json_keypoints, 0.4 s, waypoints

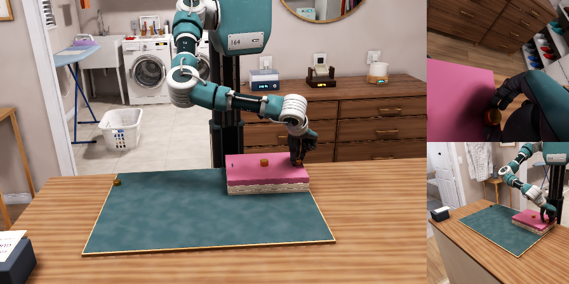R 426 69 963, -1 0 -100, -70 72 0, 34, tips 15 22 124, 24 71 126, 6 71 125, -10 40 66, -21 39 59. Base. Camera 1405 -462 1495, -89 24 -39, 27 96 -4
{"arm": {"points": [426.8, 68.9, 1083.5, 444.9, 49.5, 963.4, 407.5, 88.0, 963.6], "thumb": [15.1, 22.4, 124.3], "index": [23.7, 71.3, 125.7], "middle": [6.3, 71.0, 125.1], "ring": [-9.8, 40.3, 65.8], "little": [-21.3, 38.6, 59.4]}, "base": [0.0, 0.0, 0.000]}

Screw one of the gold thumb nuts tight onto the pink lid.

{"arm": {"points": [425.1, 70.3, 1082.9, 451.5, 73.6, 962.8, 398.1, 65.3, 963.0], "thumb": [15.2, 22.5, 124.3], "index": [23.2, 71.3, 125.7], "middle": [6.5, 71.2, 125.1], "ring": [-9.8, 40.3, 65.9], "little": [-20.7, 38.6, 59.6]}, "base": [-0.2, -0.1, 0.000]}
